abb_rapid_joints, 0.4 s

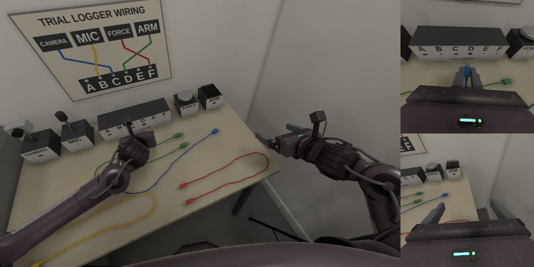R joints -28 24 38 141 -57 -31 -121, 447 -311 160, 86 14 -49, 16 -99 0, 110. L joints 27 42 -58 114 21 -69 -127, 573 152 74, 81 10 -57, 13 -99 1, 16. Torso joints 685. Base. Head -9 51. Camera 129 -12 591, 62 -10 -78, -15 -99 0
T_ROB_R: MoveAbsJ [-28.1,23.8,37.6,140.6,-56.7,-31.5,-120.7], vmax, fine, tool0;
T_ROB_R: g_MoveTo 110.0;
T_ROB_L: MoveAbsJ [26.9,42.3,-58.1,114.0,20.7,-69.1,-127.4], vmax, fine, tool0;
T_ROB_L: g_MoveTo 15.9;
Set_torso [685.5];
Set_base [0.0,0.0,0.0];
Set_head [-8.8,50.7];

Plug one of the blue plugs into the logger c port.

T_ROB_L: MoveAbsJ [28.3,40.5,-58.4,106.0,24.8,-68.9,-126.6], vmax, fine, tool0;
T_ROB_L: g_MoveTo 0.0;
